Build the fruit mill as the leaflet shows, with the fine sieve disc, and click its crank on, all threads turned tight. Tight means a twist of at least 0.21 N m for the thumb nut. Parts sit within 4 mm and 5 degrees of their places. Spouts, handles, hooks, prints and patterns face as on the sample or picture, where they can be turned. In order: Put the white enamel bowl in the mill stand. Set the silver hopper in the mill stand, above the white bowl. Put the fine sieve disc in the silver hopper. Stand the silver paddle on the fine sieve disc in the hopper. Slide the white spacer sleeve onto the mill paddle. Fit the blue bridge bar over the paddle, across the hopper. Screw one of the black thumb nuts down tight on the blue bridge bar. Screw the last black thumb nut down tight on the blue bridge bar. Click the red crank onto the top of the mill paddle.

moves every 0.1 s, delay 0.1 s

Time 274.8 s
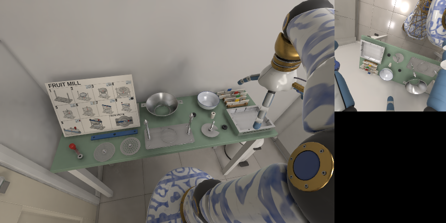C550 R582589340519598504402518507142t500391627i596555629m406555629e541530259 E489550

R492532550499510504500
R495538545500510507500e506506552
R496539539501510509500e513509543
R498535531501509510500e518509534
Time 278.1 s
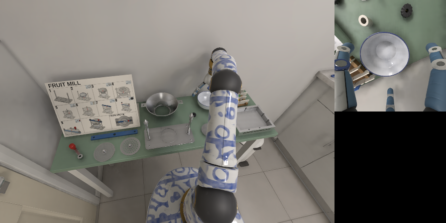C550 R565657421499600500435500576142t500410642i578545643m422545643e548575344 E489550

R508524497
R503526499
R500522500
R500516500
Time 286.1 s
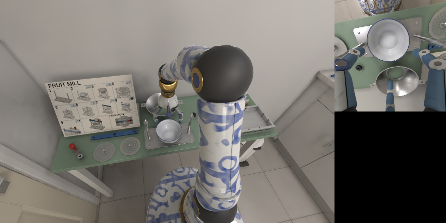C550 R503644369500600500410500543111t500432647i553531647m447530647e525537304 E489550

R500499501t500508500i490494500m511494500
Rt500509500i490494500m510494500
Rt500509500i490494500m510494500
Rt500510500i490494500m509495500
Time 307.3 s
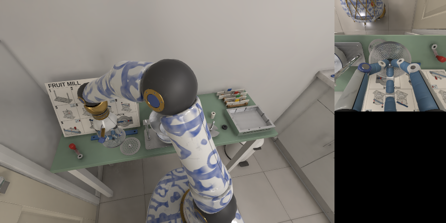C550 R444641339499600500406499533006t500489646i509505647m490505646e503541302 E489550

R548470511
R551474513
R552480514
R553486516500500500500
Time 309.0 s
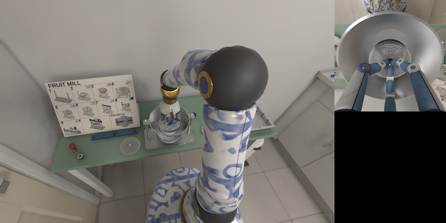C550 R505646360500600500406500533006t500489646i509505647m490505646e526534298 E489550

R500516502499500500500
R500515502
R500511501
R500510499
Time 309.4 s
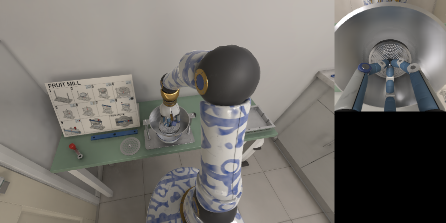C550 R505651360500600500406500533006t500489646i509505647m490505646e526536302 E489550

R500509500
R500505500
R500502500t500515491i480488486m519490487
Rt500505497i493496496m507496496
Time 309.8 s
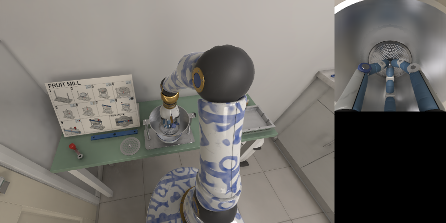C550 R505654360500600500406500533006t500489646i509505647m491505646e525537304 E489550

Rt500499500i501500500m499500500
Rt500499500i501501500m499500500
Rt500498500i501501500m499501500
Rt500498500i501501500m499501500
Rt500495500i506503500m495503500
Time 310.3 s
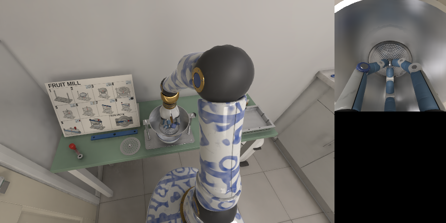C550 R505654360500600500406500533011t500486646i511507647m488506647e525537304 E489550

Rt500494500i507504499m494504499
Ri505503500m495503500
hold
hold
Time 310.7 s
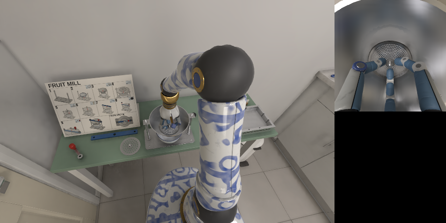C550 R505654360500600500406500533024t500480646i517510647m483510646e525537304 E489550

hold
R500489500
R501476500t500499500m499501500
R508463499
R516456500i501500500
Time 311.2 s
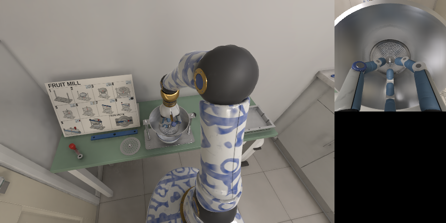C550 R505649361500600500406500533025t500480646i518510647m482510647e526535301 E489550

R531458503
R544465505
R554477507499499500500
R558489508
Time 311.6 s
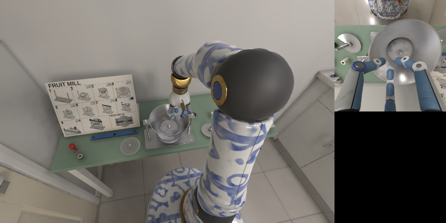C550 R518632362500600500406500533026t500479646i518510647m482510647e531532291 E489550

R559499510500499499500
R559507510
R557516510
R553524510501499500500
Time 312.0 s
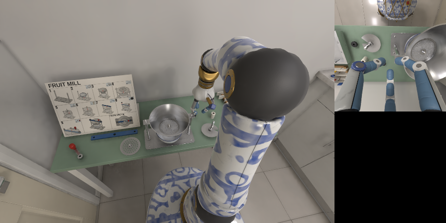C550 R543631366500600499405500532026t500479646i518510647m482510647e536532293 E489550

R544533510e511511529
R535540508
R520537506
R509529503
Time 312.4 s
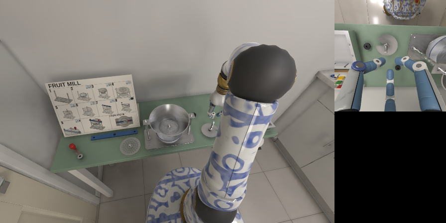C550 R562644369499600500405499531026t500479646i518510647m482511647e541537305 E489550

R502516500
hold
hold
hold
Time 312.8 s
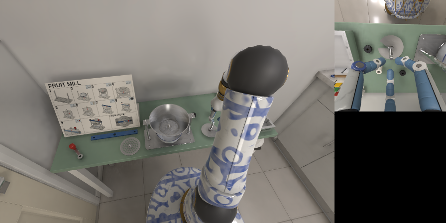C550 R565652370500600500405500531026t500479646i518510647m482511647e543539310 E489550

R500510497500501500500
R500520494500502500500
R500522496
R500518499
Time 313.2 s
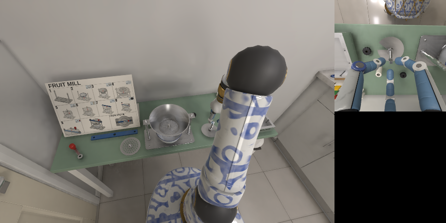C550 R565656369500600500405500532026t500479646i518510647m482511647e543540311 E489550

R500511499
hold
hold
Rt500502500i497498499m502499500
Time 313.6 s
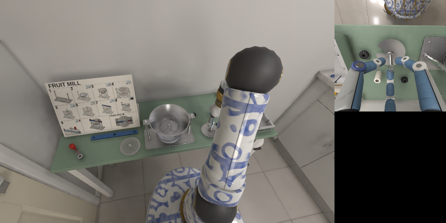C550 R565661368500600500405500533026t500479646i518510647m482511647e544542314 E489550

Rt500504500i495497499m504498500
Rt500504500m504498500
Rt500504500i496498500m504497500
Rt500504500i496498500m504497500
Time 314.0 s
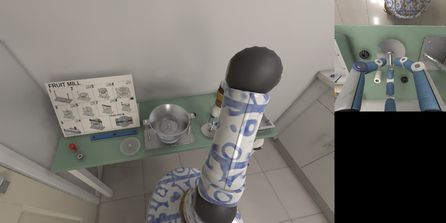C550 R565661368500600500405500533019t500482646i515508646m485509647e544542314 E489550

Rt500504500i496498500m504497500
Rt500504500i496498500m505498500
Rt500504500i498499500m505498500
Rt500502500i500501500m501500499
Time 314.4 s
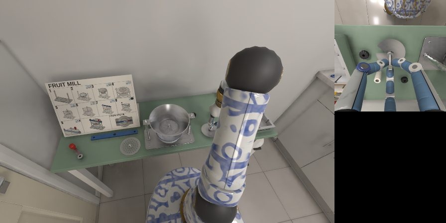C550 R565661368500600500405500533010t500487646i511506647m488506647e544542314 E489550

Rt500504498i493496496m507496496
Rt500508495i486492492m513492492
Rt500510495i484491491m515491491
Rt500510495i485492491
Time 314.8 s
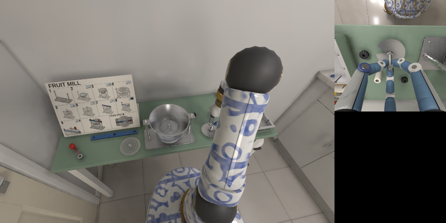C550 R565661368500600500405500533007t500489646i511505646m490505647e544542314 E489550

hold
hold
R499487500i485492491m515492491
R499473500t500511494
R498457499i484492490m516492490
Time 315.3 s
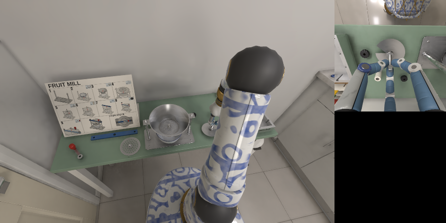C550 R564658368500600500405500533007t500489646i510505646m490505647e543541312 E489550

R496445498
R491440497i484491490
R485440495
R476443494
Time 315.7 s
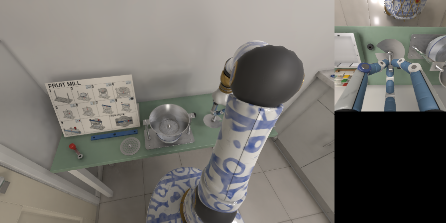C550 R562635367500600501406500533007t500489646i510505646m490505646e540535300 E489550

R468448493
R458458491
R449468490
R443481491500500500500
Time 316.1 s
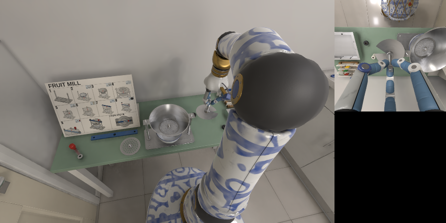C550 R546614364500600501406500533007t500489646i510505646m490505646e536531287 E489550

R440493492
R440506493
R442517494
R449528496
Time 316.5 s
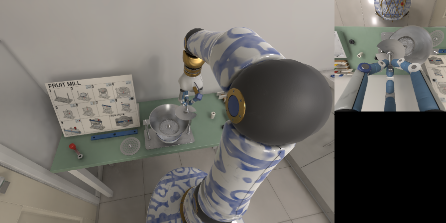C550 R521613361501600501406500533007t500489646i510505646m490505646e532530282 E489550

R458536498
R474534499
R487527500
R496515500
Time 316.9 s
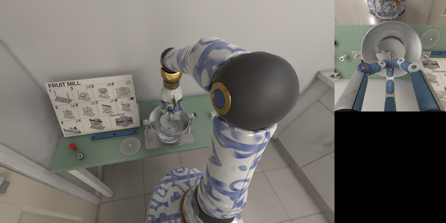C550 R506627360500600501406500533007t500489646i510505646m490505646e529531288 E489550

R499505500
hold
hold
R500506502500502501500
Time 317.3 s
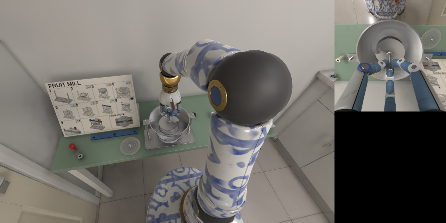C550 R505630360500600501406499533007t500489646i510505646m490505646e529531290 E489550

R500512502500503502500
R500512502500502502500
R500509500
R500508500
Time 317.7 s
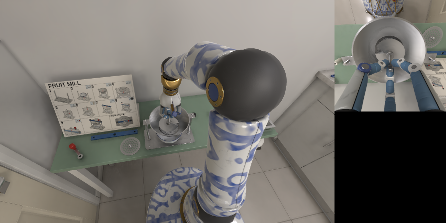C550 R505635360498600501407497536007t500489646i510505646m490505646e528532292 E489550

R500508500
R500508500
R500507500
R500504500
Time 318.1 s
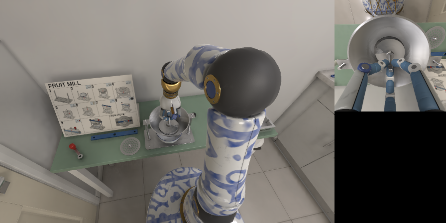C550 R505638360498600501407497535007t500489646i510505646m490505646e528533294 E489550

hold
R500501500
hold
Rt500508496i487494493m512494493
Rt500503499i495498498m504498498
Rt500499500i501500500m499500500
R500502500t500499500i501500500m499501500
Rt500498500i501501500m499501500
Rt500498500i502501500m498501500
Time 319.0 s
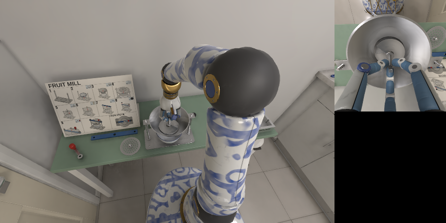C550 R505639361498600501407497535010t500487646i512506647m489506647e528533295 E489550

Rt500494500i505503500m495503500
Rt500493500i506504500m494504500
hold
hold
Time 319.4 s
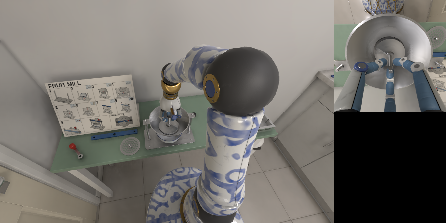C550 R505639360498600501407497535020t500482646i516509647m485508647e528533295 E489550

R500498500
R501490500
R502481501t500497501i502501500m497502500
R510474505t500494501i505503500m495503500
